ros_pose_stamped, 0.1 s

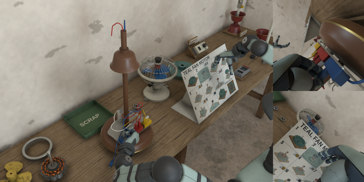R 499 -243 313, 0 0 -100, 100 0 0, 81, tips 13 -10 103, 18 89 104, 3 90 105, -11 90 102. L 567 291 156, 98 -12 -13, 12 99 -1, 0, tips 4 -39 102, 19 -51 106, 5 -43 105, -9 -35 47. Camera -160 769 1060, 63 -47 -61, -60 -80 0
right_pose: {position: {x: 0.4988, y: -0.2427, z: 0.3129}, orientation: {x: -0.707, y: -0.707, z: 0.000, w: 0.001}}
right_gripper: {position: 0.0806}
right_thumb: {thumb_x: 0.0125, thumb_y: -0.0104, thumb_z: 0.1033}
right_index: {index_x: 0.0178, index_y: 0.0890, index_z: 0.1043}
right_middle: {middle_x: 0.0033, middle_y: 0.0896, middle_z: 0.1053}
right_ring: {ring_x: -0.0105, ring_y: 0.0899, ring_z: 0.1022}
left_pose: {position: {x: 0.5668, y: 0.2911, z: 0.1562}, orientation: {x: 0.044, y: 0.751, z: -0.042, w: 0.657}}
left_gripper: {position: 0.0000}
left_thumb: {thumb_x: 0.0045, thumb_y: -0.0395, thumb_z: 0.1025}
left_index: {index_x: 0.0193, index_y: -0.0511, index_z: 0.1062}
left_middle: {middle_x: 0.0048, middle_y: -0.0433, middle_z: 0.1047}
left_ring: {ring_x: -0.0090, ring_y: -0.0354, ring_z: 0.0471}

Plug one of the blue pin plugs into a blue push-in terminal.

right_pose: {position: {x: 0.5003, y: -0.2408, z: 0.3128}, orientation: {x: -0.707, y: -0.707, z: 0.001, w: 0.001}}
left_pose: {position: {x: 0.5665, y: 0.2912, z: 0.1655}, orientation: {x: 0.045, y: 0.757, z: -0.038, w: 0.651}}
left_gripper: {position: 0.0002}
left_thumb: {thumb_x: 0.0132, thumb_y: -0.0480, thumb_z: 0.1000}
left_index: {index_x: 0.0184, index_y: -0.0416, index_z: 0.1032}
left_middle: {middle_x: 0.0048, middle_y: -0.0383, middle_z: 0.1017}
left_ring: {ring_x: -0.0090, ring_y: -0.0364, ring_z: 0.0471}
